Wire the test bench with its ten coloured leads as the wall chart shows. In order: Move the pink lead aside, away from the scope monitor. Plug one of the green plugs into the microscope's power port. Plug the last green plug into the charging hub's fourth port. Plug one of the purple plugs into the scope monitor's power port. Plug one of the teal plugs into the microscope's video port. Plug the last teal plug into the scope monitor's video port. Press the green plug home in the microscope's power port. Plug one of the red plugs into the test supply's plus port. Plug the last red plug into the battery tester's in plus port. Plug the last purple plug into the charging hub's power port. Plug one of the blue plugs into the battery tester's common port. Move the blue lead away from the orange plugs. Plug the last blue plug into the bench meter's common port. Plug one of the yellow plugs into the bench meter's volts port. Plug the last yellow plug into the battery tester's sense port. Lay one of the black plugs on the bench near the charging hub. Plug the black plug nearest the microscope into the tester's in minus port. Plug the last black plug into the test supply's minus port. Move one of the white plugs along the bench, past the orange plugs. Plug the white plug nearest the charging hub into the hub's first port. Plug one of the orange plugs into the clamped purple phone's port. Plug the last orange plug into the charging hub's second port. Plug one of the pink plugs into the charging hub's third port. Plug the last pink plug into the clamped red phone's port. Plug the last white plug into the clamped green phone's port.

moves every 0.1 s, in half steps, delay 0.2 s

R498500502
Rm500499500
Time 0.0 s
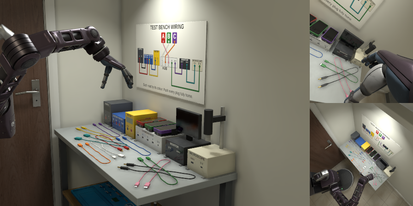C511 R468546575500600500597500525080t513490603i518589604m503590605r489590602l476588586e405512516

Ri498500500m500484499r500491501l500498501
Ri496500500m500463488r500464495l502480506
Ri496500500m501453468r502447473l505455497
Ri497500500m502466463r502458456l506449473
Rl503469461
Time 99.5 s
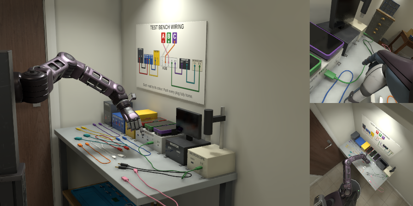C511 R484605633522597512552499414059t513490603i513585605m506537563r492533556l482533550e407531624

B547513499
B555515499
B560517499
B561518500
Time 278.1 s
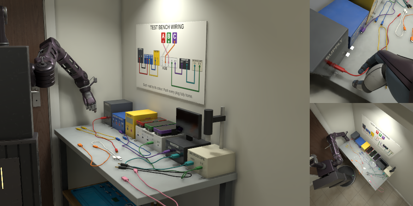C511 R414606752506587548546540421009t513524605i513555606m506537562r492534556l482533550e367515707

hold
R498500500
hold
R503498483498508498500t500499500i500501500
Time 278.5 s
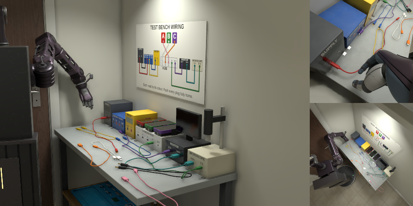C511 R409601749503587549551541424009t513524605i513555606m506537562r492534556l482533550e365510704

R517498455495522497500
R525500433493534495500e505488495
R528498426493538495500e510488496
R530498426491540497500e508494499
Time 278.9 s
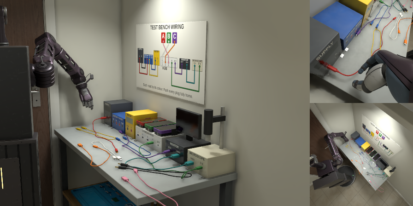C511 R411601746508588547546539420010t513523605i513555606m506537562r492534556l482533550e364510704

R530500426491540497500e506498501
R528500428491538497500
R528500426491538497500
R528500428492538499500
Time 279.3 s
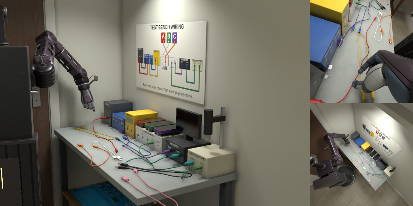C511 R418601731521590538523533408011t513523605i513555606m506537562r492534556l482533550e365508703

R528500428492540499500
R530500428492540499500
R530500428492538499500
R530500428490538502500
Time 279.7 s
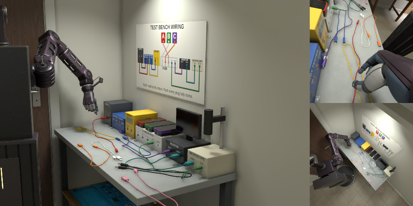C511 R424601716531592525496528404011t513523605i513555606m506537562r492534556l482533550e369507704

R530498428490538502500
R530500428492540503500
R532500428492540503500
R532500428492538503500
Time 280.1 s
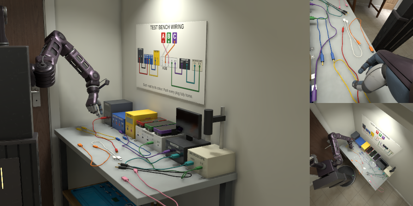C511 R431601701535593510470522407011t513523605i513555606m506537562r492534556l482533550e377508705

R532500428492538503500
R530500428492538503500
R531500430492538503500
R532500428493538505500
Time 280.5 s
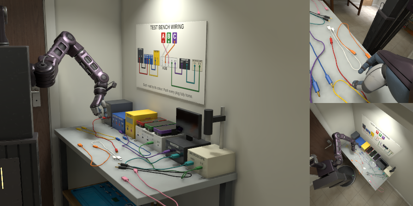C511 R438602685534594496445516418011t513523605i513555606m506537562r492534556l482533550e389509705

R534500427495538505500e582510478
R532500428495538505500
R532500426495540507500
R532498428495538507500
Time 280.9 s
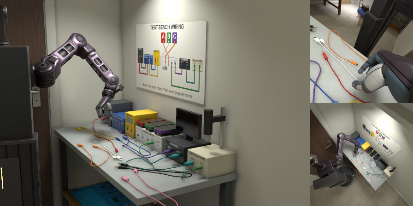C511 R445602671528595483424510436011t513523605i513555606m506537562r492534556l482533550e404511702

R532500428497538507500e582514458
R533510430497538507500e583520452
R533526430497538507500
R527550443497530505500
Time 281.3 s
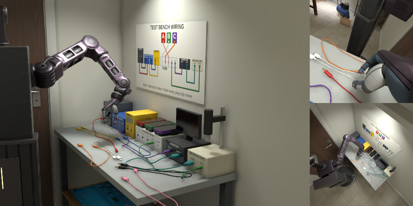C511 R452602655516595474409504459011t513523605i513555606m506537562r492534556l482533550e421514695

R513574467
R502568489500504500500
R498534500
R496508501
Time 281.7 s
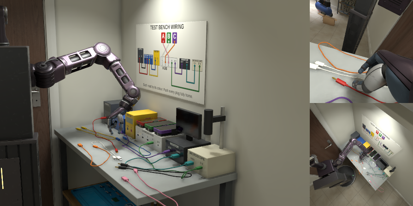C511 R457609644507595469402500478011t513523605i513555606m506537562r492534556l482533550e436524687

hold
R498498500
R500502498
R503520483
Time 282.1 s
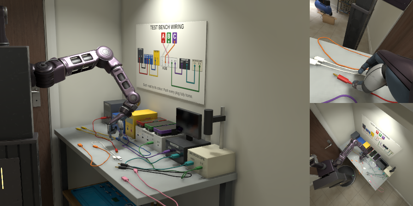C511 R457616644507595470402500479011t513523605i513555606m506537562r492534556l482533550e438526685

R505538469500498500500
R505544471
R503540481500498500500
R501532492
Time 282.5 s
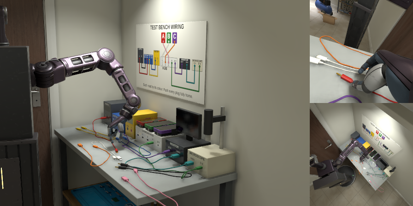C511 R458620641507595470402500478011t513523605i513555606m506537562r492534556l482533550e441529683

R498522498
R498512500
hold
Rt499505500i500495500
